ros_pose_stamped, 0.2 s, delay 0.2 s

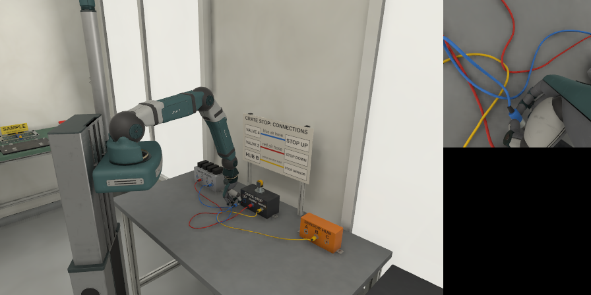R 479 313 850, 53 -33 -78, -53 59 -61, 3, tips 17 34 106, 18 58 109, 7 45 62. Base. Camera 276 -1020 1625, 9 94 -33, 100 -10 -1
pose: {position: {x: 0.4788, y: 0.3131, z: 0.8500}, orientation: {x: -0.366, y: 0.870, z: -0.271, w: 0.191}}
gripper: {position: 0.0029}
thumb: {thumb_x: 0.0175, thumb_y: 0.0336, thumb_z: 0.1065}
index: {index_x: 0.0182, index_y: 0.0578, index_z: 0.1085}
middle: {middle_x: 0.0067, middle_y: 0.0451, middle_z: 0.0624}
base: {forward: 0.0000, left: 0.0000, turn_left: 0.000}

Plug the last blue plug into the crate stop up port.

pose: {position: {x: 0.4823, y: 0.3165, z: 0.8510}, orientation: {x: -0.342, y: 0.878, z: -0.262, w: 0.210}}
gripper: {position: 0.0000}
thumb: {thumb_x: 0.0179, thumb_y: 0.0371, thumb_z: 0.1048}
index: {index_x: 0.0190, index_y: 0.0525, index_z: 0.1061}
middle: {middle_x: 0.0067, middle_y: 0.0451, middle_z: 0.0623}
base: {forward: 0.0001, left: 0.0000, turn_left: 0.000}
